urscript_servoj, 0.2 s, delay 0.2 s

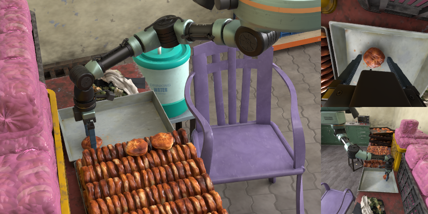R joints 58 78 -100 70 82 -76 13, 527 -195 780, 0 0 -100, 0 -100 0, 78. Torso joints 548. Camera 691 1155 1886, -23 -77 -59, -95 31 -4
servoj([1.0188, 1.3573, -1.7510, 1.2149, 1.4286, -1.3327, 0.2320])
rq_move(8)
set_torso([0.548])

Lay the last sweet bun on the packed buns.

servoj([1.0182, 1.3583, -1.7493, 1.2140, 1.4298, -1.3347, 0.2311])
rq_move(80)
